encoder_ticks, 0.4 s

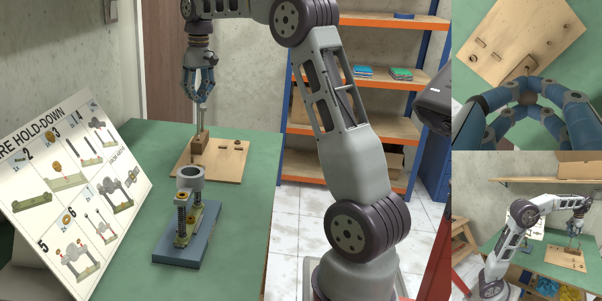R joints 42 26 71 0 83 -90, 765 -403 187, 0 0 -100, 67 75 0, 0, tips 19 -3 145, 18 6 146, -18 5 145, -18 -4 145. Torso joints 245. Base. Camera 491 690 533, 15 -90 -42, -98 -18 3
2528,2347,2860,2048,2987,1019,0,19,-3,145,18,6,146,-18,5,145,-18,-4,145,245,0,0,2048

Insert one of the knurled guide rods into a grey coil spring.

2508,2310,2862,2048,3022,1007,0,18,28,122,18,-38,108,-18,-38,109,-18,38,109,245,0,0,2048
